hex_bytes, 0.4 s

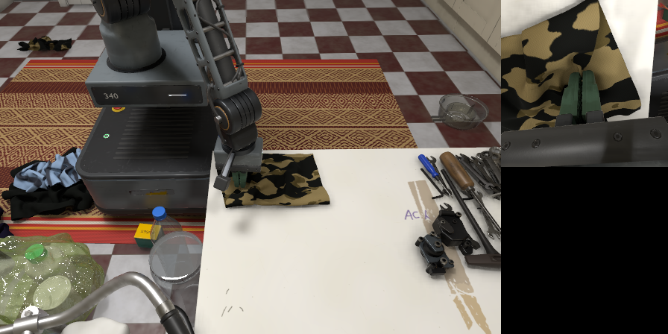R -30 569 502, 0 100 0, -99 0 11, 2. Camera 983, -1 73 69, 100 1 0

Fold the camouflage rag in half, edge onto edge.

7F979F802800800800FB7
